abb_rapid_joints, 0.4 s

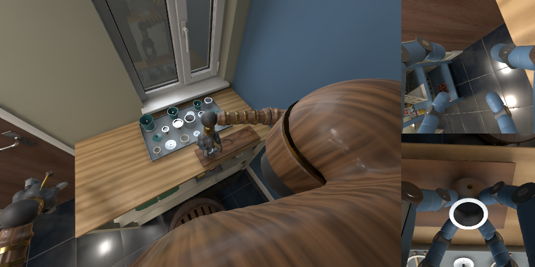R joints 75 66 -118 131 59 -90 17, 410 -268 75, -10 0 -100, 70 71 -7, 47, tips 0 -33 178, 34 0 178, 0 34 178, -33 0 178. L joints -68 -49 71 127 11 -73 120, 560 578 154, 59 40 -71, 28 -92 -29, 90, tips 0 55 179, 54 0 179, 0 -55 179, -54 0 179. Torso joints 467. Base. Head -29 57. Camera 95 -33 859, 48 -26 -83, -48 -88 0
T_ROB_R: MoveAbsJ [75.4,65.6,-117.7,130.9,58.8,-89.8,16.8], vmax, fine, tool0;
T_ROB_R: g_MoveTo 46.7;
T_ROB_R: Set_thumb [0.0,-32.6,177.7];
T_ROB_R: Set_index [33.6,0.2,178.0];
T_ROB_R: Set_middle [-0.3,33.7,178.0];
T_ROB_R: Set_ring [-32.7,-0.3,177.8];
T_ROB_L: MoveAbsJ [-67.9,-49.0,70.8,127.0,10.9,-73.1,119.9], vmax, fine, tool0;
T_ROB_L: g_MoveTo 89.8;
T_ROB_L: Set_thumb [0.0,54.9,178.7];
T_ROB_L: Set_index [54.4,0.0,178.6];
T_ROB_L: Set_middle [0.0,-54.5,178.7];
T_ROB_L: Set_ring [-54.3,0.0,178.6];
Set_torso [466.8];
Set_base [0.0,0.0,0.0];
Set_head [-28.7,56.5];

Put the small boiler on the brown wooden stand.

T_ROB_R: MoveAbsJ [73.8,65.2,-116.5,128.4,61.1,-90.3,15.7], vmax, fine, tool0;
T_ROB_R: g_MoveTo 32.1;
T_ROB_R: Set_thumb [0.0,-20.2,171.9];
T_ROB_R: Set_index [12.7,-0.2,168.0];
T_ROB_R: Set_middle [0.0,12.8,168.3];
T_ROB_R: Set_ring [-13.6,0.2,168.8];
T_ROB_L: MoveAbsJ [-67.8,-49.1,70.8,127.1,10.9,-73.1,119.9], vmax, fine, tool0;
T_ROB_L: g_MoveTo 89.9;
T_ROB_L: Set_index [54.2,0.0,178.2];
T_ROB_L: Set_middle [0.0,-54.3,179.1];
T_ROB_L: Set_ring [-54.1,0.0,178.2];
Set_base [0.2,0.2,0.0];
